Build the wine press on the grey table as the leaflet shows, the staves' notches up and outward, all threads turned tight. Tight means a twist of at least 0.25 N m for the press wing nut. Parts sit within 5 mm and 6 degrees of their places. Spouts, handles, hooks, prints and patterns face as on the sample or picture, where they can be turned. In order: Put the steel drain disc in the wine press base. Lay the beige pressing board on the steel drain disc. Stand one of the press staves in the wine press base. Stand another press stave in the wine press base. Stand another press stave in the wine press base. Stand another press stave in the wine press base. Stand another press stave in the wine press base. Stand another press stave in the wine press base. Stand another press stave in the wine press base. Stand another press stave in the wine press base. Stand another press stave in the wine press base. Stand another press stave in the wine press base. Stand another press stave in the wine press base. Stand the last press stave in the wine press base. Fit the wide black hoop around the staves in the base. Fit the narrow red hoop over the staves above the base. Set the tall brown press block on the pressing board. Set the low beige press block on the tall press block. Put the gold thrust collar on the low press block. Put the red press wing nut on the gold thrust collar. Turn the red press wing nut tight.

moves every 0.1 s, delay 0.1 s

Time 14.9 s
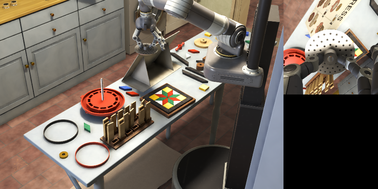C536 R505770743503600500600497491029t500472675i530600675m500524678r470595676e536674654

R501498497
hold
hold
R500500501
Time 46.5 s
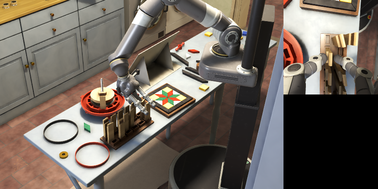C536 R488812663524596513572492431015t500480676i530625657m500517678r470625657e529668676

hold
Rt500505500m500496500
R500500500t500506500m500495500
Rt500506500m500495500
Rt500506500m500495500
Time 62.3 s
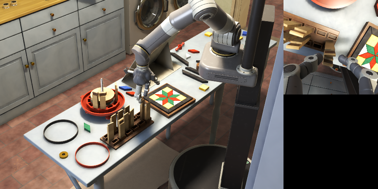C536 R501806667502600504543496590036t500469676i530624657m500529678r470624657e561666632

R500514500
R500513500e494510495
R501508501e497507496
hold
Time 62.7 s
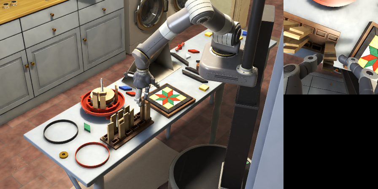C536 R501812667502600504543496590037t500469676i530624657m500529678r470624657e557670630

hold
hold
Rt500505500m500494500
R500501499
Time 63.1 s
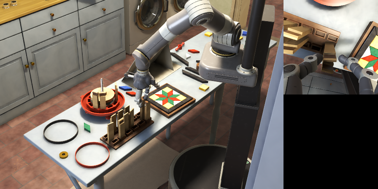C536 R501812667502600504543496590037t500469676i530624657m500529678r470624657e557671630

Rt500505500
R500501500t500505500m500494500
Rt500503499m500494498
Rt500508497i500495505m500486495r500494505
Rt500514495i500493506m500478491r500493506
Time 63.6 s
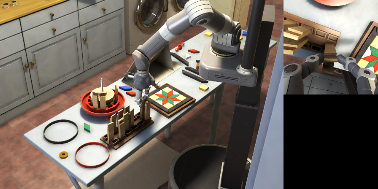C536 R501813667502600504543496590028t500473676i530624657m500524679r470624657e557671630

Rt500515494i500493506m500477490r500492506
R500498500t500516495i500492506m500476491r500492506
R500488500i500492506m500477491r500492506
R499475501t500515495i500492506r500492505
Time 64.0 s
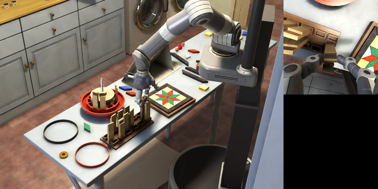C536 R501813667502600504543496590025t500474675i530617664m500522678r470616664e557671630

R497461502i500492505r500492505
R492453503500499500500i500492505r500492505
R479456507500496500500i500494504r500492505
R465464512500492499500i500493504r500492505
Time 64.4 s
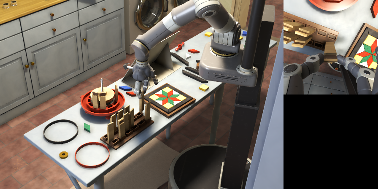C536 R498794668501600503542497591025t500474675i530606671m500522678r470605671e565660635

R456471515500491499500i500495502r500492504
R454474516500491500500i500498501
R455475516500490500500i500498501
R454475515500490500500i500496502r500497501
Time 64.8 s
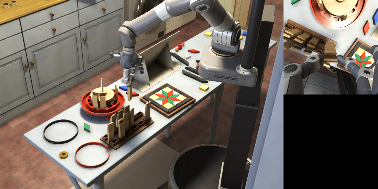C536 R482783674501600504531496595025t500474675i530600674m500522678r470597675e558660640

R453476516500490500500i500497501e474510514
R454476516500490500500
R454476515500490501500i500498501
R454477516500490501500
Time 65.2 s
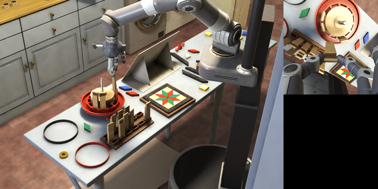C536 R461772680502600504515496599025t500474675i530597675m500522678r470594676e546664647

R452481516500490501500
R451489516499490501500
R453505516499490501500
R459522515500491501500
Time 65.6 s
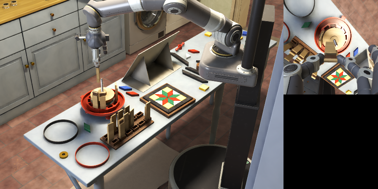C536 R440764687501600504500496600025t500474675i530596676m500522678r470594676e532672658

R471539510500494501500
R483549504499497501500
R492552502
R497550501e492524495
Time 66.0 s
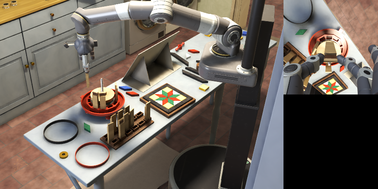C536 R427779692501600504490496599025t500474675i530596676m500522678r470594676e520688667

R500540499
R501528498
R501513500
hold
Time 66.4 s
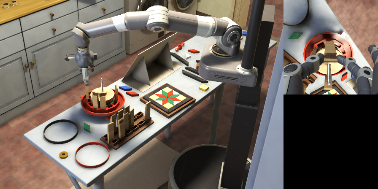C536 R426796692500600504490496599025t500474675i530596676m500522678r470594676e517696666

hold
R500500499
hold
R502504500
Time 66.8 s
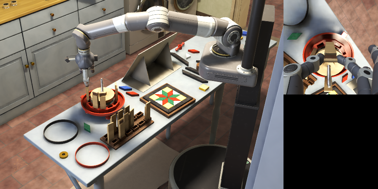C536 R426797692500600504490496599025t500474675i530596676m500522678r470594676e517697665

R504507500
R503509500
R501511500
R500514500
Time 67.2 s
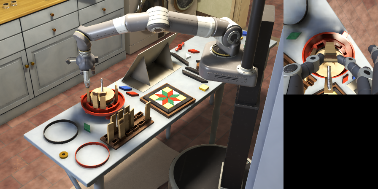C536 R427800692500600504490496599025t500474675i530596676m500522678r470594676e517697665

R500515500
R500510500
R500504501
hold
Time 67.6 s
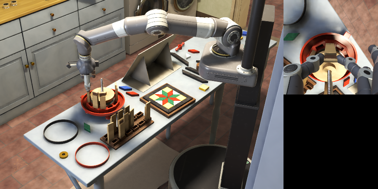C536 R427806692500600504490496599025t500474675i530596676m500522678r470594676e516700665

hold
Rt500511496m500482494
R500500500t500504499m500494498
Rt500499500m500501500
R500498500t500498500m500502500
R501488499t500497500m500503500
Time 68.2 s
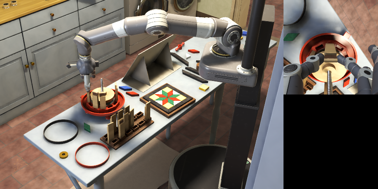C536 R427806692500600504490496599027t500473676i530596676m500524678r470594676e516700665

R502476497500499500500t500496500m500503500
R508469485501496502500
R514469471500494503500t500498500i500511494m500502500r500511494
R520478459500492504500i500517490m500502500r500520489
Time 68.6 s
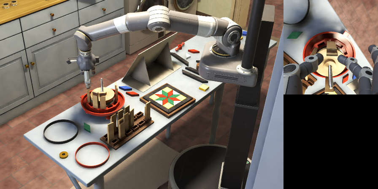C536 R428797690498600504487496599034t500470676i530596676m500527678r470594676e519693662

R523490454500491504500i500520487r500520489
R524499452500490504500i500516489r500515490
R524503452500490505500i500513490r500512491e529482472
R524505452499490505500i500509493r500509493
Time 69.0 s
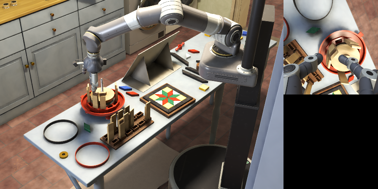C536 R438792670491600503474495597037t500469676i530615664m500529678r470615665e531680650

R524505452499491505500r500507495
R523506453499491504500
R524507452499490504500i500501499
R523506452499490505500r500501499
